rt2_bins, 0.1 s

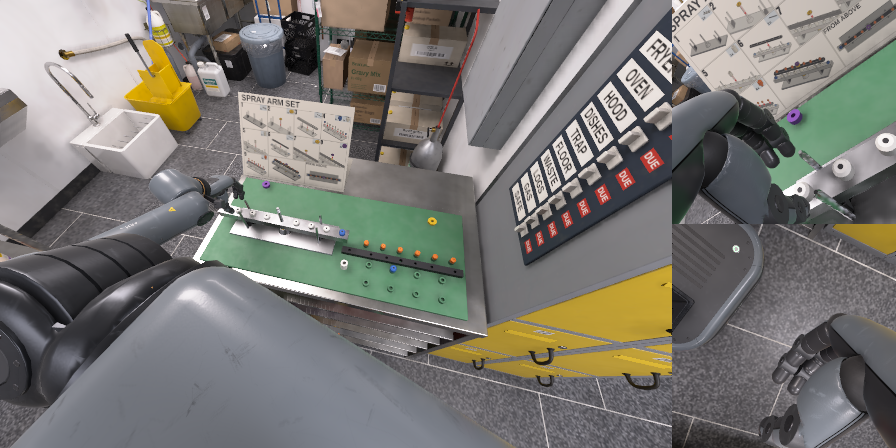R 13 -338 702, -78 0 -63, 63 1 -78, 32, tips 17 23 124, 26 71 125, 6 71 124, -15 71 121. L 349 540 1019, 6 -1 -100, -94 -33 -5, 38, tips 17 -20 123, 26 -74 125, 6 -74 124, -13 -40 66. Base. Head 31 57. Camera 109 35 1618, 47 27 -84, 51 -86 0

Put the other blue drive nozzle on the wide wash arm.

0 128 128 128 128 128 128 172 128 128 128 128 128 128 128 128 128 128 128 128 124 113 128 129 128 117 151 128 128 128 128 128 128 128 128 128 128 128 128 128 128 128 128 128
